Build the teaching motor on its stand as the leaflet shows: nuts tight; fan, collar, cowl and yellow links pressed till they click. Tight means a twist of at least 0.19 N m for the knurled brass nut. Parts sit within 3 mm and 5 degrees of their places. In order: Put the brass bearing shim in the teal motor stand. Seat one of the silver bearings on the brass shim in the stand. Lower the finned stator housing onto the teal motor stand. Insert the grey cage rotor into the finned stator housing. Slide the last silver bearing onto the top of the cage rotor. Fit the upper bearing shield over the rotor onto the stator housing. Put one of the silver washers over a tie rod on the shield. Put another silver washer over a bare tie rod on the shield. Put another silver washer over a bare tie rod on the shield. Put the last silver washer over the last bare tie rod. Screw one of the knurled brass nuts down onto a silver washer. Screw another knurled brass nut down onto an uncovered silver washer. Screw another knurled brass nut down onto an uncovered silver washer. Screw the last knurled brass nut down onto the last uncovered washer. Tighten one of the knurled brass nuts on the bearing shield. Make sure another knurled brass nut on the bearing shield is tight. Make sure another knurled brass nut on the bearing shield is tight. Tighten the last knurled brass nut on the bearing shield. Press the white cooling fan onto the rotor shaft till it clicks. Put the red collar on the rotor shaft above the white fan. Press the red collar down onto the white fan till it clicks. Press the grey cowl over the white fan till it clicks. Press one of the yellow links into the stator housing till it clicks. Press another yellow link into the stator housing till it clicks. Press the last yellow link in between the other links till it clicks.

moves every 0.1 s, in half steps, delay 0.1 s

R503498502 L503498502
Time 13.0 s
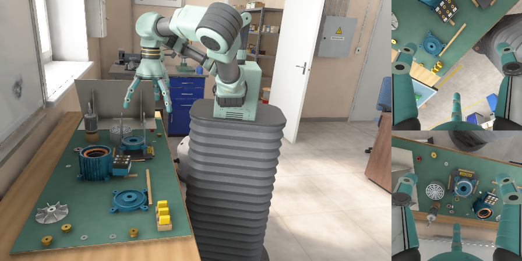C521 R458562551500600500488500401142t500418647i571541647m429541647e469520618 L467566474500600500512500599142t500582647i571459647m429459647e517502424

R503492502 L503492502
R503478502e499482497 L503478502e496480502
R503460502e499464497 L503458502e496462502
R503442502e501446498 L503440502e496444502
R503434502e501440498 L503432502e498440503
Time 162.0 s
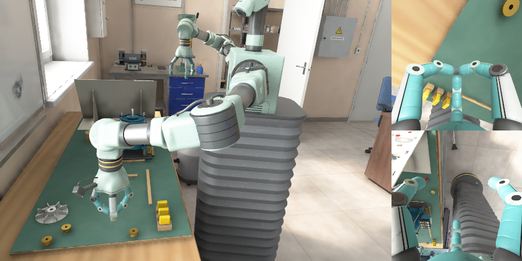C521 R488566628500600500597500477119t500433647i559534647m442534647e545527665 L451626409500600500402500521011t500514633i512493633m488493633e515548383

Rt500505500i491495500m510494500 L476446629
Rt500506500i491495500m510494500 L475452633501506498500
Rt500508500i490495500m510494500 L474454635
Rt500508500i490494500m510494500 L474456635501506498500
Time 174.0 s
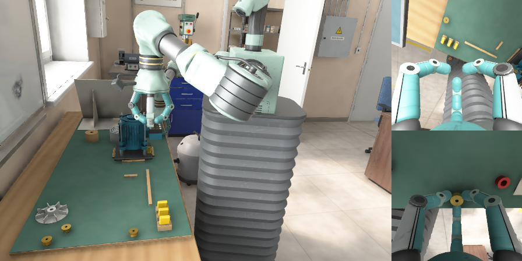C521 R462637583500600500531500595023t500481646i517510646m483510646e490545638 L475566424500600500408500540023t500520633i517490632m483490633e525530380

Rt500504498i493496497m506497497
Rt500506497i489494495m508495496
Rt500503499i495497498m504498498
Rt500504499i494497498m505497498
Rt500505498i493496497m507497497
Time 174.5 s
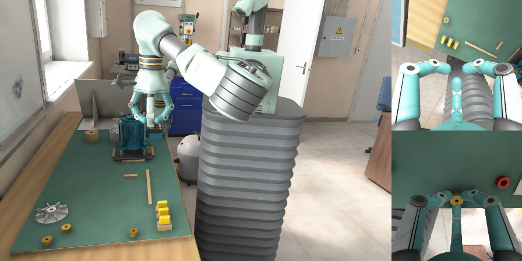C521 R462637583500600500531500595020t500481645i515509646m484509645e490545638 L475566424500600500408500540023t500520633i517490632m483490633e525530380

Rt500506498i492496496
Rm508496497
Ri492495496
Rt500506497m508495496
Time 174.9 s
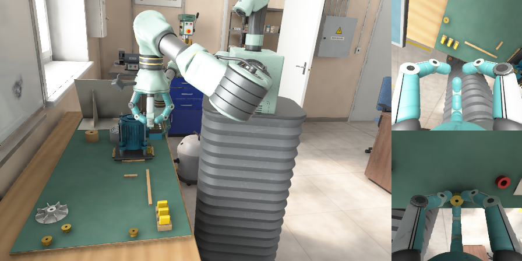C521 R462637583500600500531500595020t500482646i515509646m484509646e490545638 L475566424500600500408500540023t500520633i517490632m483490633e525530380

Ri491495496 Lt500503503i502499503m497498503
Rm508496496 Lt500517511i515492512m485491511
Lt500537515i535480516m465480516
Lt500550511i542476511m458475511
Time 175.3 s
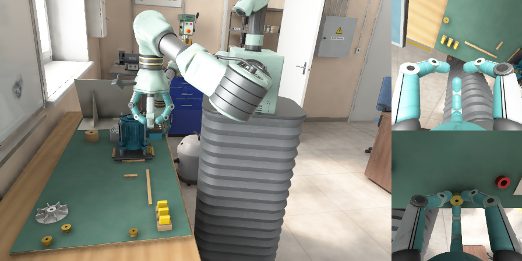C521 R462637583500600500531500595019t500482645i515509646m484508646e490545638 L475566424500600500408500540033t500525637i521488637m479488637e525530380

Lt500542503i536479503m464479503
Lt500526497i523487497m477487497
Lt500511497
Lt500504499
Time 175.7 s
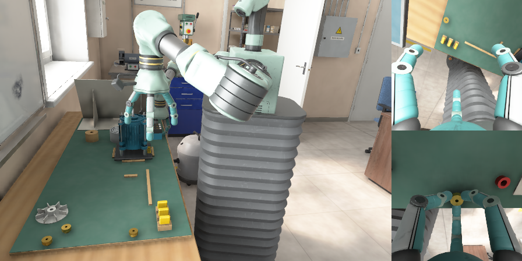C521 R462637583500600500531500595019t500482645i515509646m484509646e490545638 L475566424500600500408500540138t500578648i566462648m434462648e525530380

hold
R502490501
R502470501
R501446498500494500500i490494495m509496496e500462500 Le497498501
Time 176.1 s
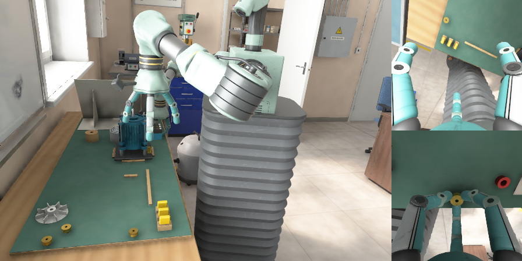C521 R462637583500600500531500595019t500482645i515509646m484509646e490545638 L475566424500600500408500540142t500582647i570459646m429459647e525530380

R498424489500484500500t500507497e494442494
R495414479500464500500i490494494m509495495e490436486 Lt500493500i494503500m506503500
R493418471500436500500 Lt500488500i489506500m511506500
R492428468498414499500i489494494m510495495 Lt500489500i490506500m510506500
